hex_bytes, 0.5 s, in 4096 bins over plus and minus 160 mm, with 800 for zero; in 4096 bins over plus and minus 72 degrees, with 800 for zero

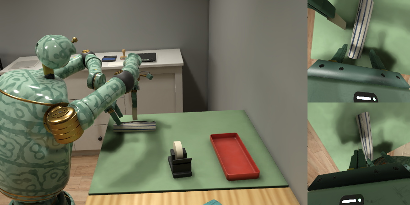R -127 643 1414, 1 91 -41, -1 -41 -91, 2. L -198 671 1333, 40 92 0, 0 0 -100, 66. Base. Camera 738, -2 41 91, 100 5 0

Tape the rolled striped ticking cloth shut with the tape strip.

7F38BD9497F880B7F7F877EE7F9837800800800655800800800
